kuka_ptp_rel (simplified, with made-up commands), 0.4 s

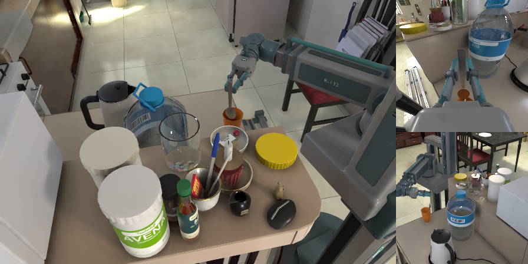R joints -23 88 15 15 83 -106 87, 357 366 256, -63 77 -11, 77 63 -1, 13. Torso joints 688. Base. Camera -300 751 842, 64 -25 -72, -41 -91 -4

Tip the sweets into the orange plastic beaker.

PTP_REL {A1 -0.72, A2 -0.02, A3 -1.0, A4 -1.0, A5 0.05, A6 0.72, A7 0.06}
GRIP(0.1)
